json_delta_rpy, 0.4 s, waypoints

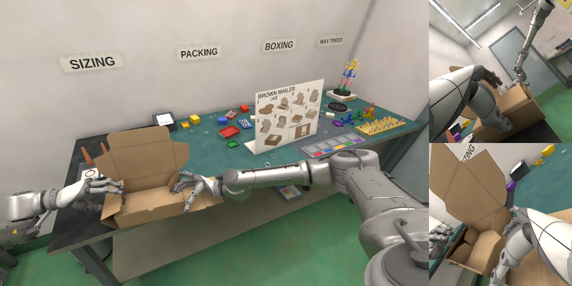R 619 -86 856, -3 97 -26, 99 -1 -14, 104, tips 6 -32 122, 24 144 111, 7 86 135, -7 86 130. L 636 128 905, -6 -76 -64, 5 64 -77, 89, tips 10 2 134, 26 -102 136, 7 -103 135, -11 -44 71. Base. Head -23 37. Camera 133 -33 1447, 74 -31 -60, -39 -92 0

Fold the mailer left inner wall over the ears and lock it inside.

{"right": {"position": {"x": -1.4, "y": -0.2, "z": -11.0}, "rotation": {"roll": -0.3, "pitch": 1.8, "yaw": 0.0}, "thumb": {"thumb_x": 0.0, "thumb_y": 2.2, "thumb_z": 1.3}, "index": {"index_x": 0.0, "index_y": -1.9, "index_z": 0.7}, "middle": {"middle_x": -1.5, "middle_y": 0.1, "middle_z": 0.3}, "ring": {"ring_x": -7.0, "ring_y": 3.6, "ring_z": 0.9}}, "left": {"position": {"x": -1.8, "y": -25.3, "z": 7.2}, "rotation": {"roll": 2.9, "pitch": -0.4, "yaw": 0.0}, "grip": 0.83, "thumb": {"thumb_x": 0.4, "thumb_y": -2.1, "thumb_z": 0.3}, "index": {"index_x": -0.1, "index_y": 0.1, "index_z": -0.1}, "middle": {"middle_x": -0.1, "middle_y": 0.7, "middle_z": 0.0}, "ring": {"ring_x": 0.0, "ring_y": 0.0, "ring_z": 0.1}}, "base": {"forward": -0.1, "left": 0.0, "turn_left": 0.0}}
